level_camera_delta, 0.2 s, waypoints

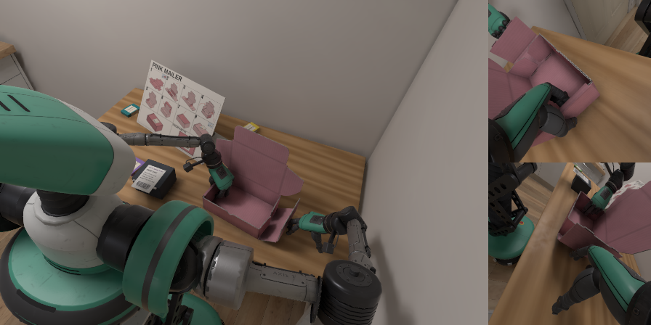R 256 881 456, 4 100 -5, -79 6 60, 96, tips 15 -12 123, 24 106 124, 6 106 126, -10 40 66, -21 39 59. L -50 916 664, -17 97 15, -73 -22 64, 5, tips 14 -33 123, 24 -54 124, 6 -52 123, -10 -43 56, -22 -42 51. Base. Camera 937, 5 74 67, 100 -6 0

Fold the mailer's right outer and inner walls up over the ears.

R509496490500501499500t500500500i500500500m500500500r500500500l501500501 L501505499500501500495t497481493i498506498m500501500r500501500l500500501 B500500500
